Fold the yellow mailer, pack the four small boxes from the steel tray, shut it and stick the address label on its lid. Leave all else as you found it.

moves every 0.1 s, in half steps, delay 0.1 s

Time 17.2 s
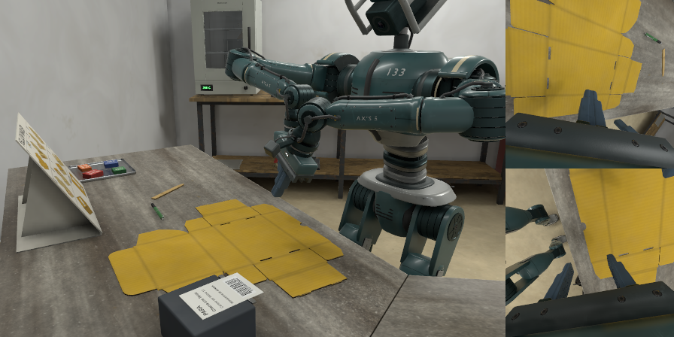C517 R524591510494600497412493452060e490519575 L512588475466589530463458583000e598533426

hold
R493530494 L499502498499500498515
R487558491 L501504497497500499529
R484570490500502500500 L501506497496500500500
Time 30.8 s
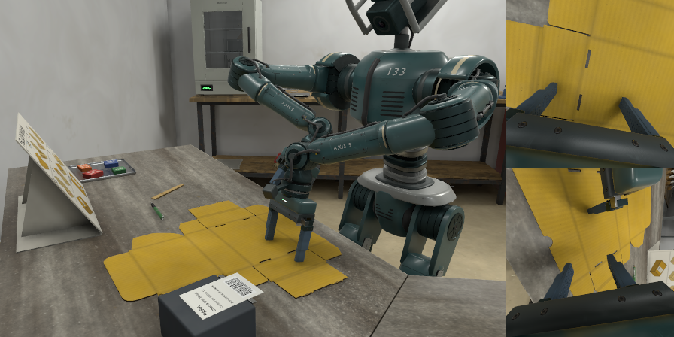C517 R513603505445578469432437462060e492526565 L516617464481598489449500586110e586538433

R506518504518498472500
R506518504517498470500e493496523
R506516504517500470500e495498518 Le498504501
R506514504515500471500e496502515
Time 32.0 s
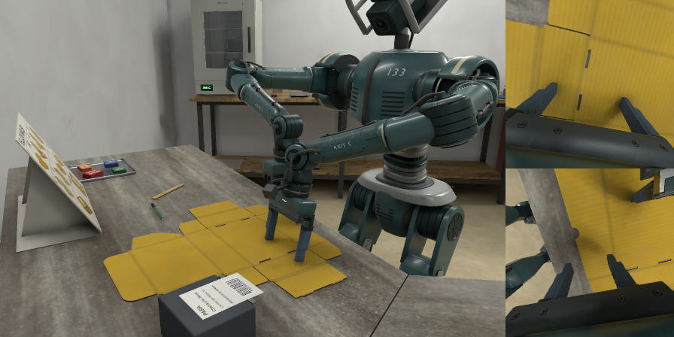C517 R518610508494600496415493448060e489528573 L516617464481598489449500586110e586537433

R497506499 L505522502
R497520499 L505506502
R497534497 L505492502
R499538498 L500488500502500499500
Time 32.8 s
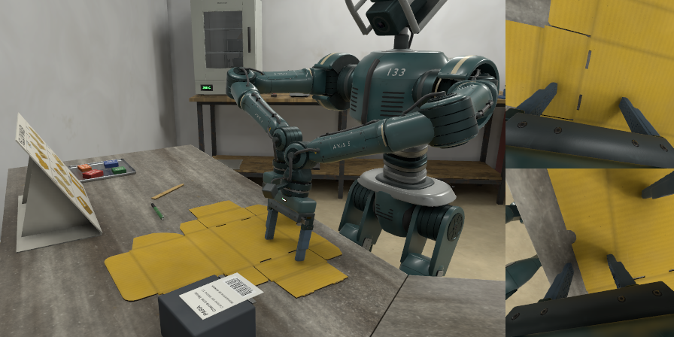C517 R517618507494600496415493448060e490533571 L516617464482598489449500586110e586537433

hold
hold
R488506492
R475506485
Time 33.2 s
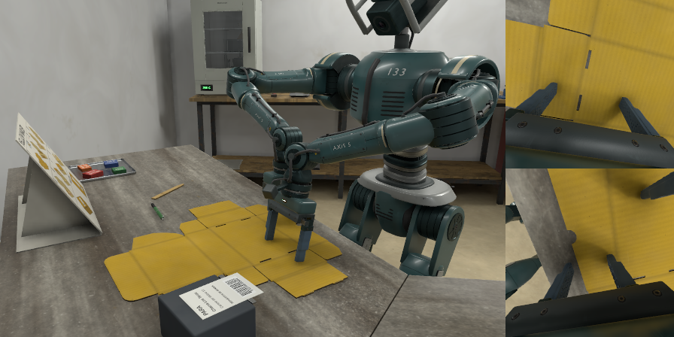C517 R517618507494600496415493448060e490533571 L516618464482598489449500586110e585538433

R473506484
R482504489
R488500492e501492497
R486494493
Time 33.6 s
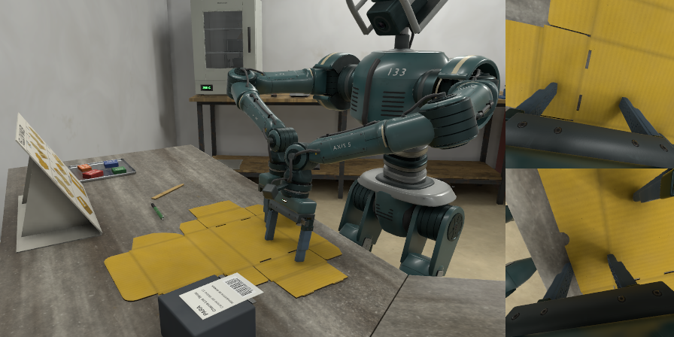C517 R515618506495600497415495448061e490534571 L516617464482598489449500586110e585538433

R488484492
R492478493
R502488499
R511500504 L503524501502502499500
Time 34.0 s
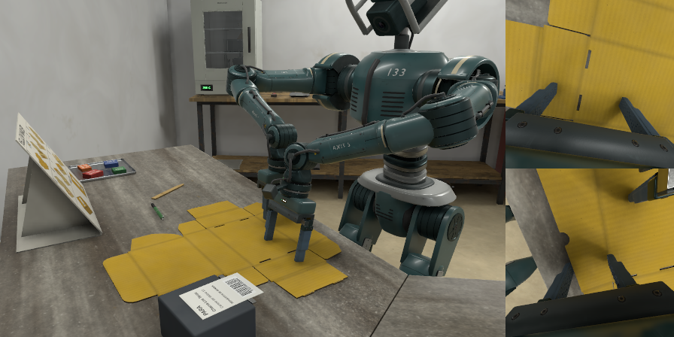C517 R514615505494600497415493448060e490532571 L515617464482598489448500585110e585538433

R509514505
R501520502
R494516496
R490510492
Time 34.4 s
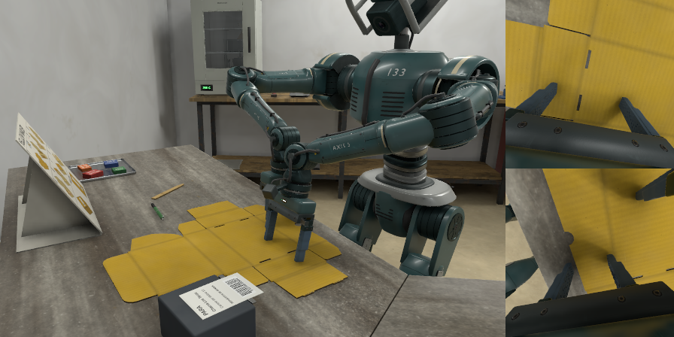C517 R515618506494600496415493448060e490533571 L515617464482598488448500585110e585538433

R487506491
R484504490
R485502492
R488498492496500506500
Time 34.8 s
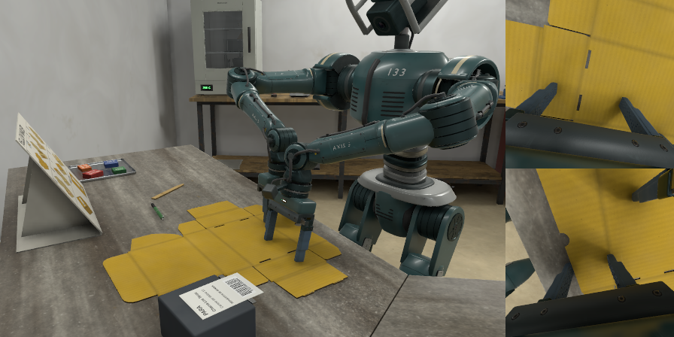C517 R514618505495600497415494448061e490533571 L515617464481598488448500585110e585538433

R488492492491500513500
R490486492487502519500
R490482493485502525500e504474494
R490480493482500528500
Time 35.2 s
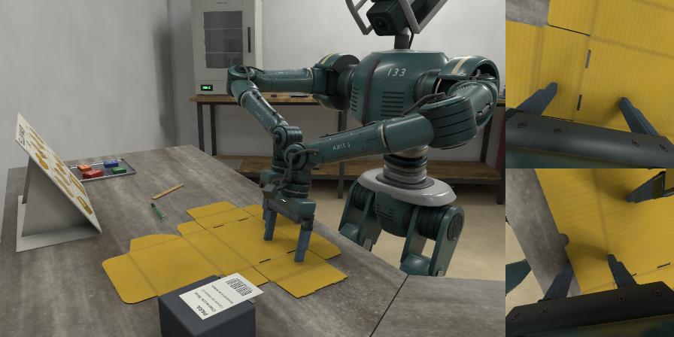C517 R513616505485599491416483449061e490532571 L515617463481598488447500585110e585538433

R490480492481500531500
R490478492479502532500
R490476492479502532500 L505524502
R489474490480500533500
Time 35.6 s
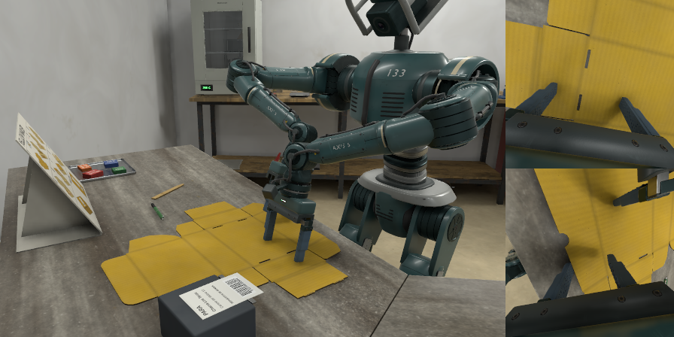C517 R513612505464591478422458453060e490528570 L515617463481598488447500585110e585538433

R491476495482500533500
R494474496482500528500
R496484495488500517500
R497496497
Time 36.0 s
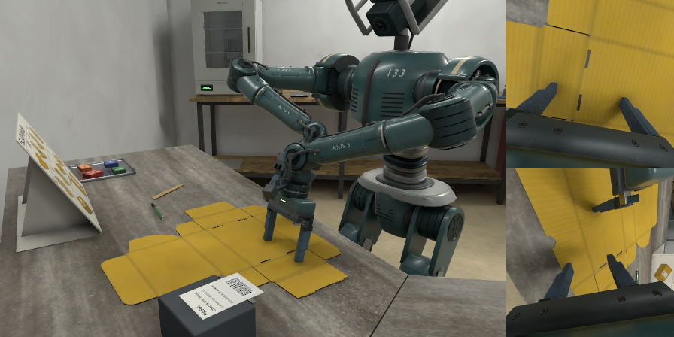C517 R511606504446577467434437460060e491527566 L515617463481598488447500585110e585538433

hold
hold
R499486498
R500476500502500499500
R501490502508500490500
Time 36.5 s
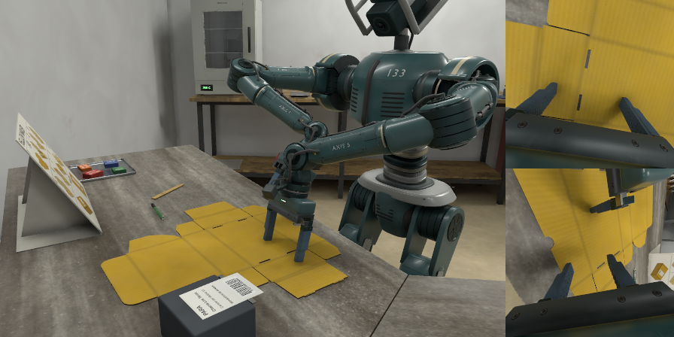C517 R511604504445577466434436460060e492526566 L515617463481598488447500585110e585538433

R503508503516498477500e498486514
R504516505518498472500
R507516506518498472500
R507518506518498472500
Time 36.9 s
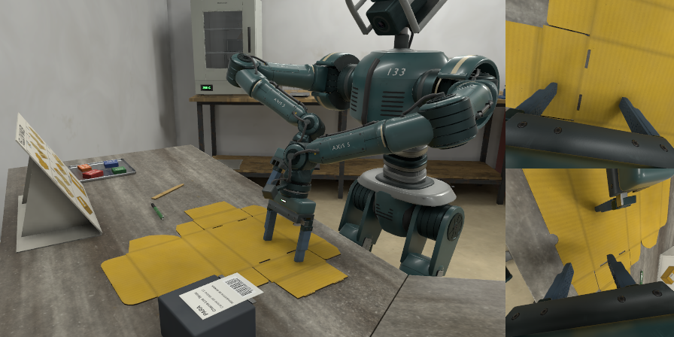C517 R512604505457586474427449454060e491523570 L515617463481598488447500585110e585538433

R506516504518498472500
R506516504518498472500
R507514506518500472500
R507514506518500472500
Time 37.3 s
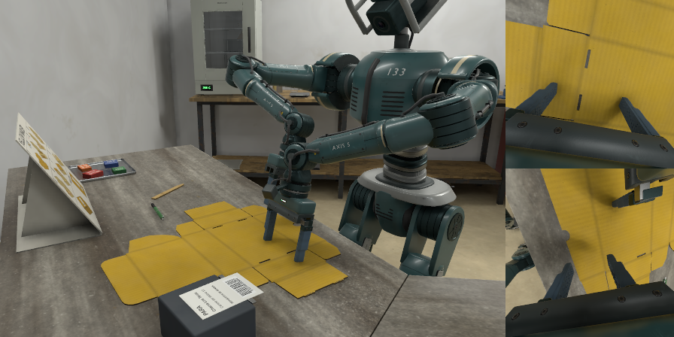C517 R514608506476596485419472448060e490525572 L515617463481598488447500585110e585538433

R506512504516498473500
R503508503509498482500
hold
hold
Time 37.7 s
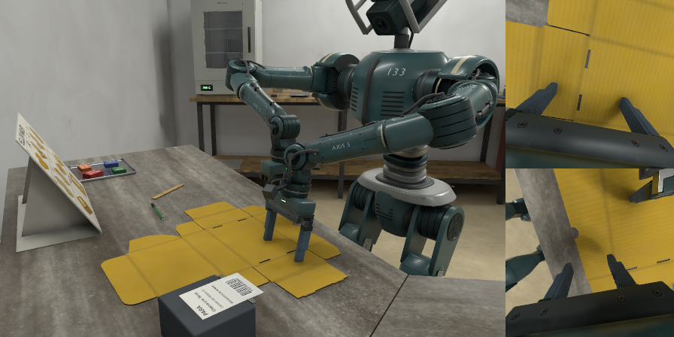C517 R515610507494600496417493445060e489528573 L515617463481598488447500585110e585538433

hold
R497496499 L505502502
R497492499 L501484502
L467478495505500496500
L433484489507498490500
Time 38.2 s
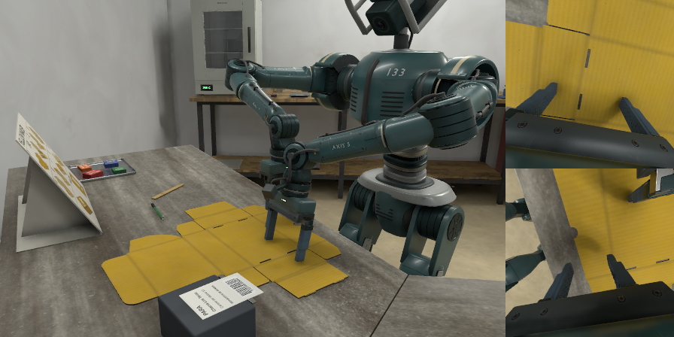C517 R515609507494600496417493445060e489527574 L515616463483598489448500585110e586537433

L419494487508498488500
L423498487507496490500
L452506491504498494500e459510541
L486518498
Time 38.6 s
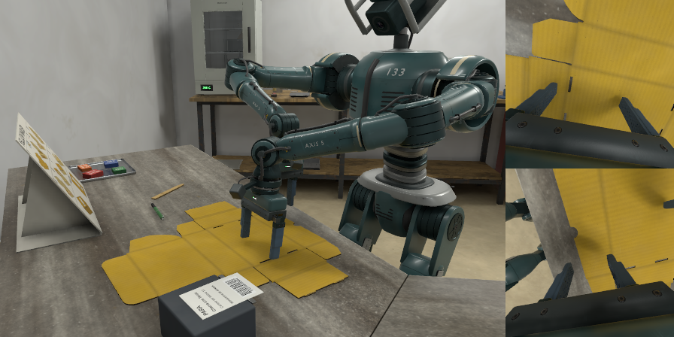C517 R515609507494600496417493445060e489527574 L500614461490599494446500584110e574540443

L499526498
L501526497
L500516500
hold
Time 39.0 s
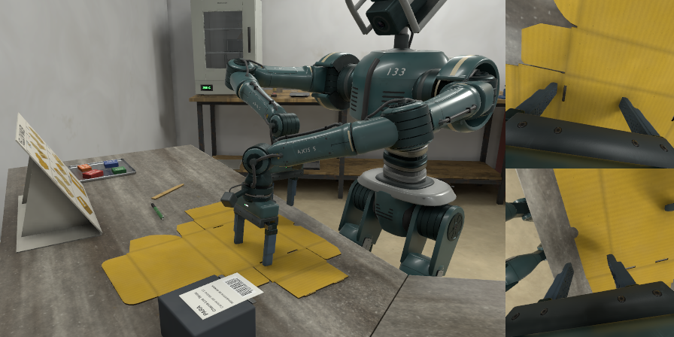C517 R515609507494600496417493445060e489527574 L498618460492599494446500584110e572542445

hold
R518502509495500509500 L519514509
R538504520489500518500e505484491 L540514519
R548502522485500520500 L554514526
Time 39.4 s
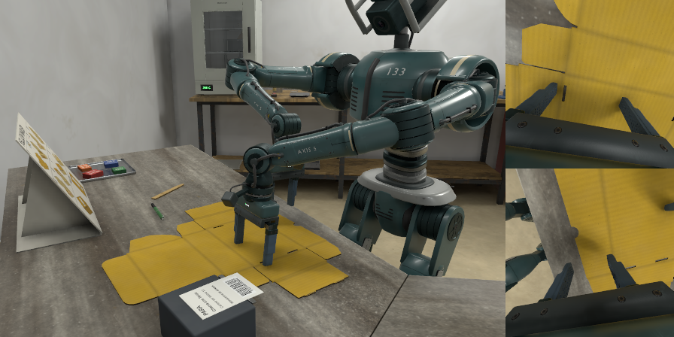C517 R517609508491599495417490445060e489527574 L499618461491599494446500584110e573541444

R548502522485500520500 L556514525e526494475
R544502524488500521500 L554514526e523492478
R544502524488500521500 L555514528503498497500e522496481
R546502523488500521500 L556514525e524500480
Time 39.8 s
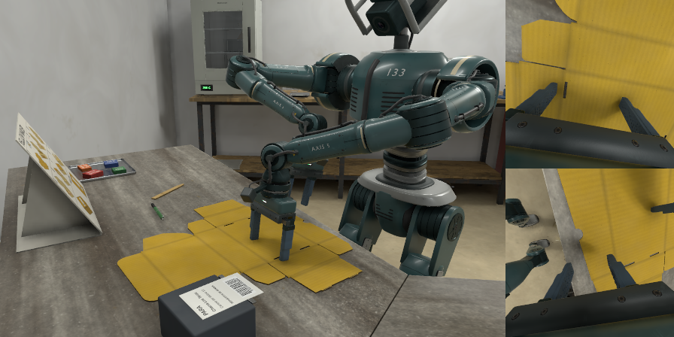C517 R527609513476596484420471447060e491525569 L508618466490599493446500584110e578539439

R543502522487500519500 L550514523e519502484
R526500512492500510500 L534514517e515500489
R508500503497500503500 Le506502495
hold
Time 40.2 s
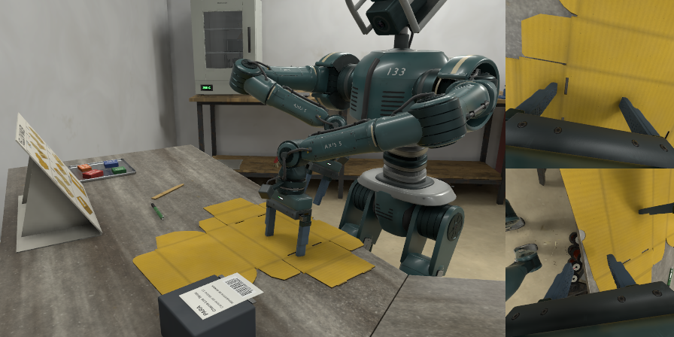C517 R536609518464590475425456451060e494527560 L517618470490599493446500584110e582537436

L508514503
hold
hold
R501502502
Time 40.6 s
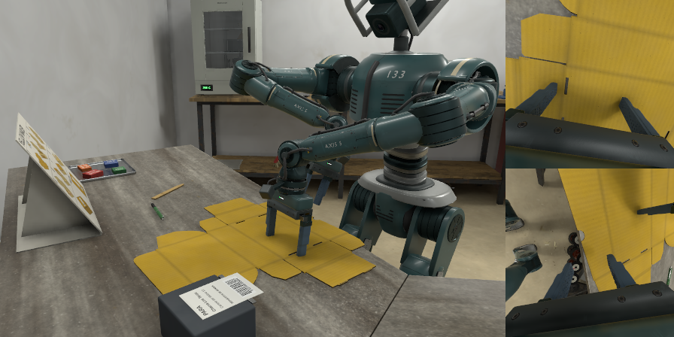C517 R536609518463590475425456451060e494528560 L517618470490599494446500584110e582537436

hold
hold
hold
R500506500 L517514508502502499500
R500510500 L526514514502504499500
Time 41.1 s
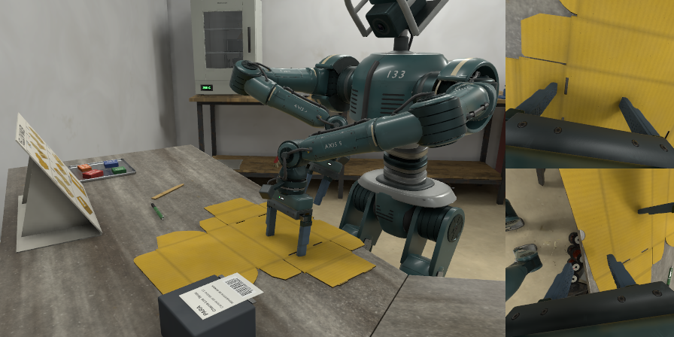C517 R536610518463590475425456451060e494528560 L517618470491599494446500584110e582537436

R500510500 L531514514501506497500
R500510500 L529514515503506497500
L522514510
hold
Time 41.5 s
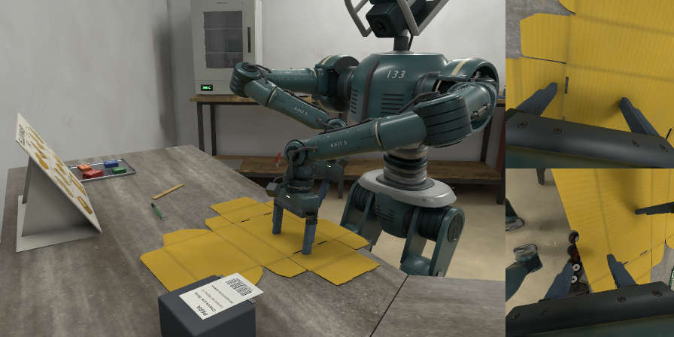C517 R536612518463590476425456451060e494530559 L521618472490599494450500586110e584537434

R499500498
hold
L508514503
L508514503502500499500
hold
R501498497
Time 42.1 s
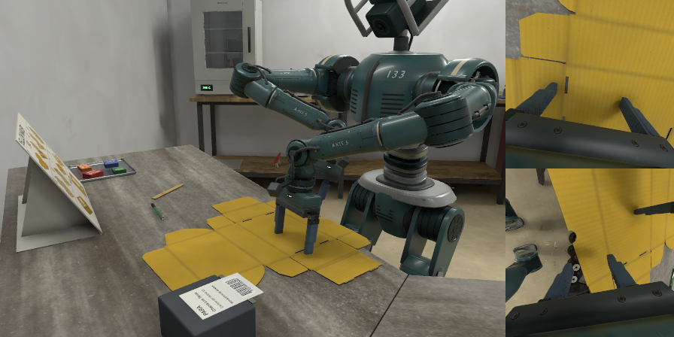C517 R536612518463590475425456451060e494530559 L522618473490599494450500587110e584537434

hold
R500500500
hold
hold
R495512498500498500500 L505518502
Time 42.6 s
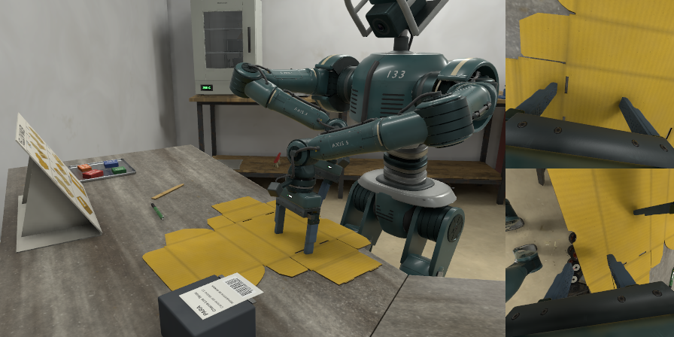C517 R536612518463590475425456451060e494530559 L522618473490599494450500587110e584537434

R488524499500496500500 L504520500
R482526495 L504522500
R482518491502498499500 L502526499
R484498490
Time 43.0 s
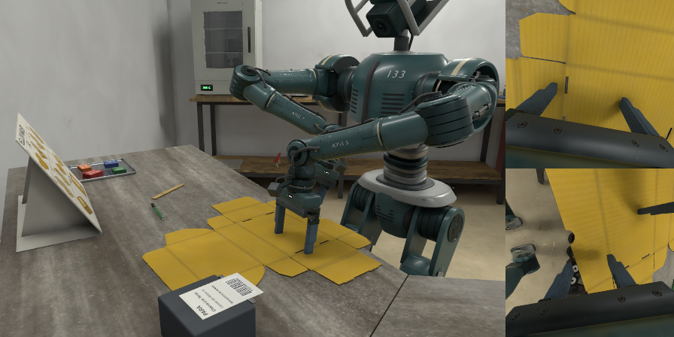C517 R534616517464590475426456449060e494532560 L522618473490599494450500587110e584537434

R487478491
R487470491501500497500
R484468490503500497495
R480468485502500495500
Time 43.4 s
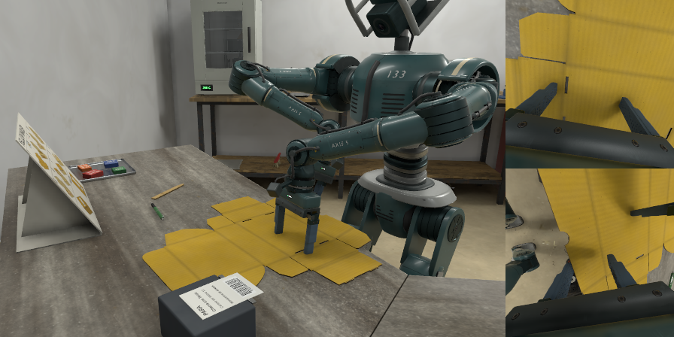C517 R532612516465591476426458448061e493528563 L522618473490599494450500586110e584537434

R476468481503500492491
R472472478505500491500
R470478474504500489489e498474523 L504526500
R462480467500498487500e494482534
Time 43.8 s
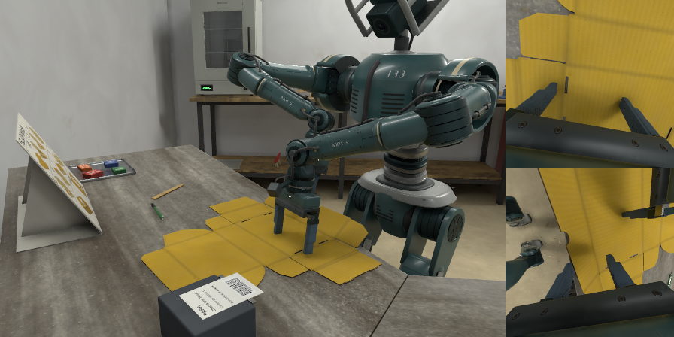C517 R528606514473594481423467445053e491523569 L522618473490599494449500586110e584537434

R459482464493496485500e490496544
R464488466480494485500e487508557
R469494466472492487500
R468502464472492491500
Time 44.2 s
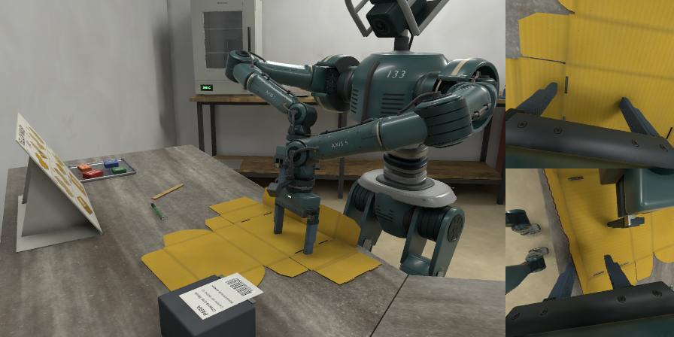C517 R521602508485595472422471445051e489521578 L522618473490599494449500586110e584537434

R462510460476494496500
R456526463486496498500
R458536467
R473528480
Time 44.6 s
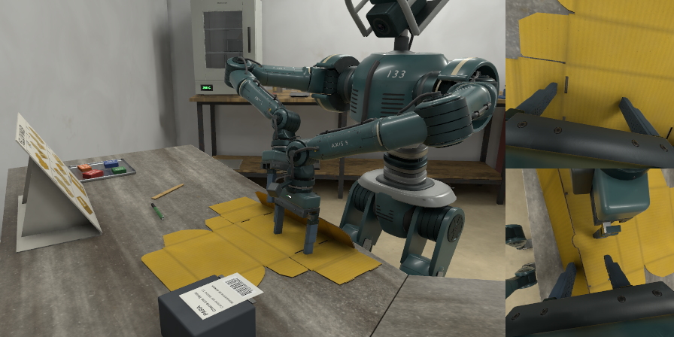C517 R513605501490591459423467446050e488526586 L522618473490599494449500586110e584537434

hold
R494510496
hold
hold
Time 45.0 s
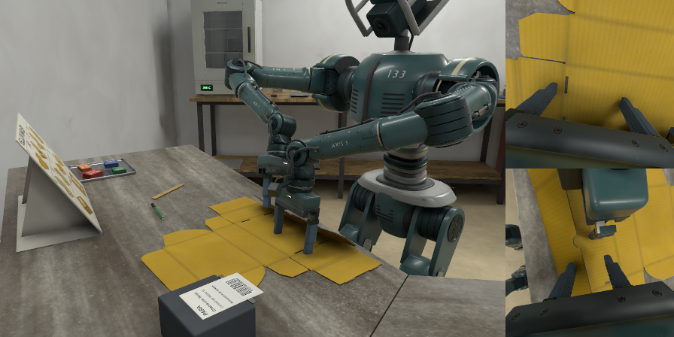C517 R512607500490591459423467446050e487528585 L522618473490599494449500586110e584537434

R494508496
hold
hold
hold
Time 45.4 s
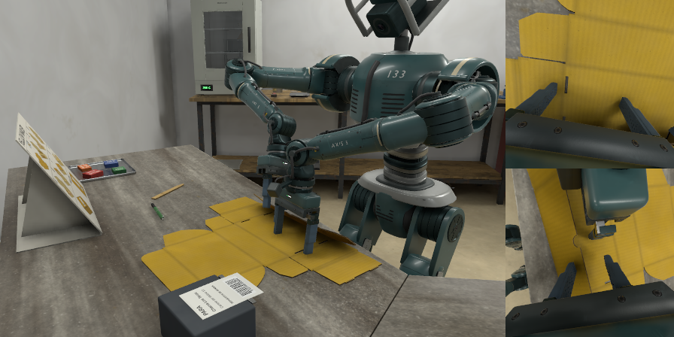C517 R512607499490591459423467446051e487528585 L522618473490599494449500586110e584537434

R497504499
R517484512501502502500
R537466527505502502500
R543466535515504504500
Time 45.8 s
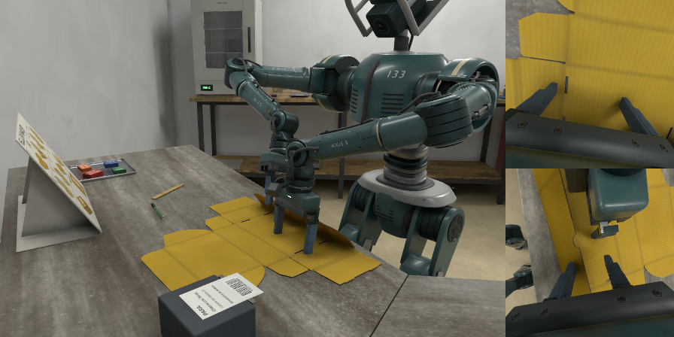C517 R515604502489591460423467446050e488527585 L522618473490599494449500586110e584537434

R536476534523508507500e513456461 L504520498
R530484530529510511500e516456444 L499490483500496500500
R522484529530510512500 L484460466498488505485
R509468524518506509500 L449456453495490513500
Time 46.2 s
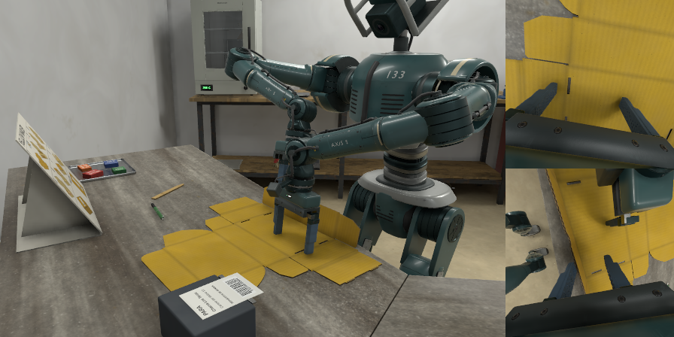C517 R522599509482596477421472445050e490519579 L521616470491599493446501584110e584537434

R493456519506504504513 L422478450490496516474
R469474504499516498500 L409492452488500517500e469498523
R452500487497528493523 L406494449489500518479e467502524
R449512480494534492500 L408494448489500518500e468506526
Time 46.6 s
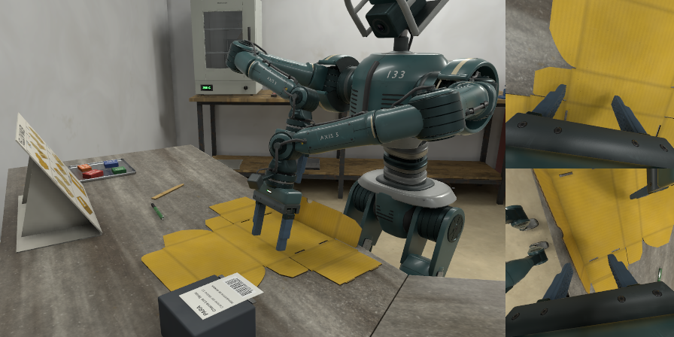C517 R518592511478596483416473452067e491514579 L504611459479597486443500582077e581535436

R448512478495536494518 L410494449487500519482e465508529
R449512480495536494500 L408492448487500519500
R449510480495536494500 L412494453488500517500
R446506479493536494500 L444496471492502512500
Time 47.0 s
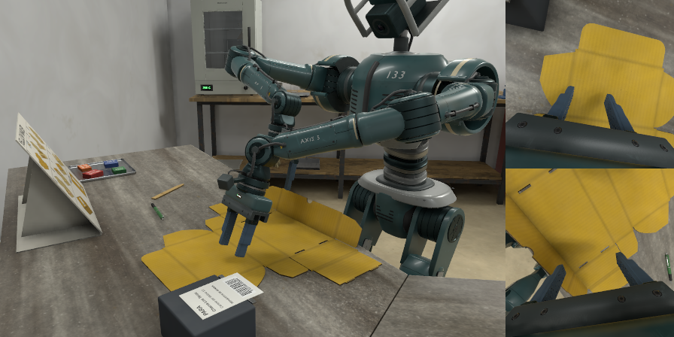C517 R507595506480597485405476478090e490518580 L484609447467592477443500582054e574537443

R446502479492536493500
R448500478494536492500e498506496
R448500478495536494500
R449500480495536494500
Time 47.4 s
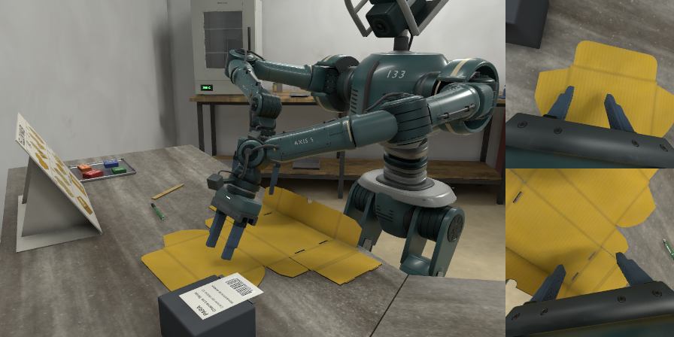C517 R495595502481597486402482506090e489520580 L480609445464590476444500583054e571539446

R449500480495536494500
R448500478493536494500
R448502478493534494500
R448500478495536494500
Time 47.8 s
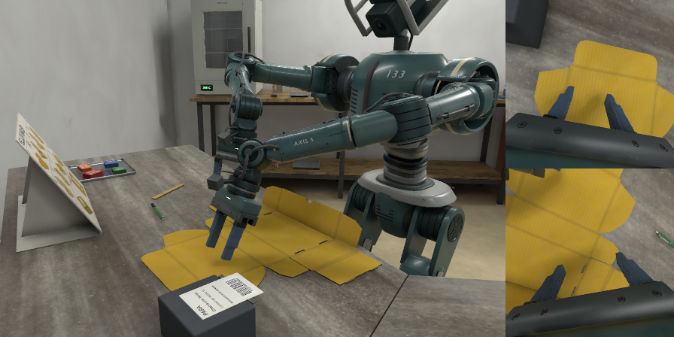C517 R483595497482598487407487533090e489523578 L480609445463590476444500583054e571539446

R449500480494536492500e503506479
R446500479492536493500
R446500479493536494500
R448508478495536494500
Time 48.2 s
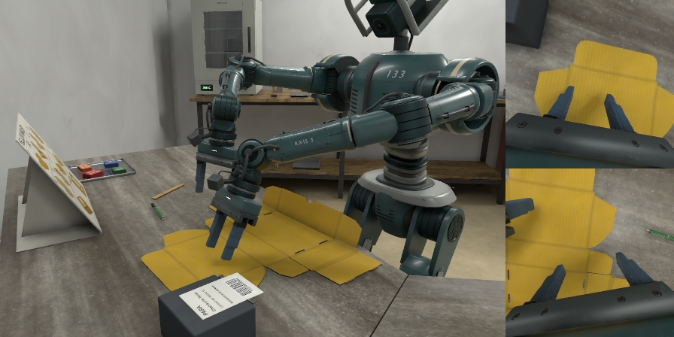C517 R472595493485598487419495558090e490525573 L480609445463590476444500583054e571539446

R448520478495536494500
R448534478495536494500
R448546478493536494500
R447554476493536494500
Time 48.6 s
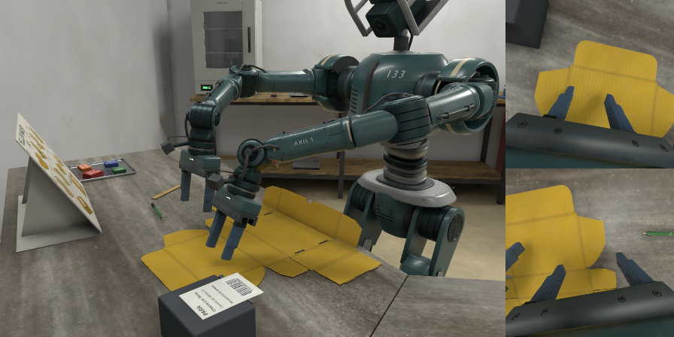C517 R460601488487598488438501578090e491531566 L480609445463590476444500583054e571539446

R450550479495532494500
R469532486497520497500
hold
hold
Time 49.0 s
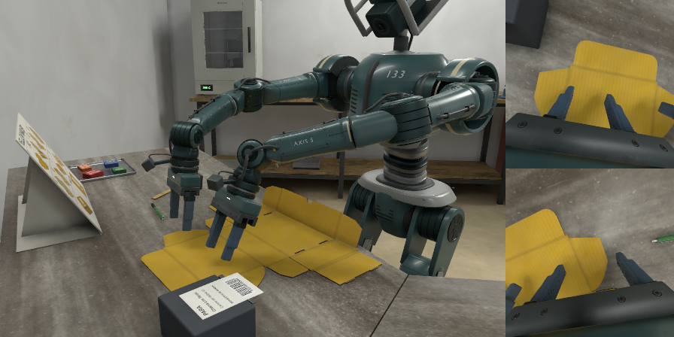C517 R452609484488598487454506589090e496540556 L480609445463590476444500583054e571539446

R498498501
R497502499 L499504498
R496518495500498500500 L498520492500496500500
R496536491500496500500 L499534487
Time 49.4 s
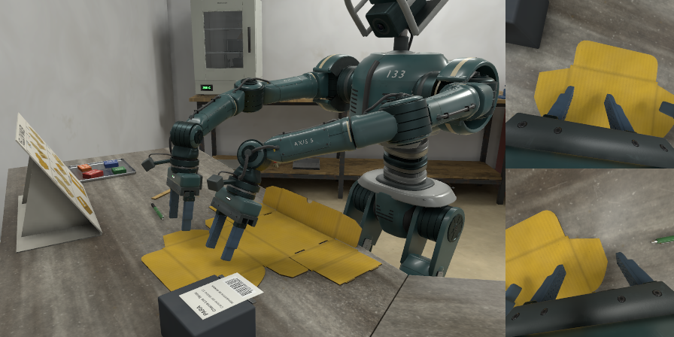C517 R452610484487598487454506588090e496540556 L480610445463590475444500583054e571539446

R497542493 L498538492
R498534496 L500532496500498500500
R498520501 L500526500
L501524502
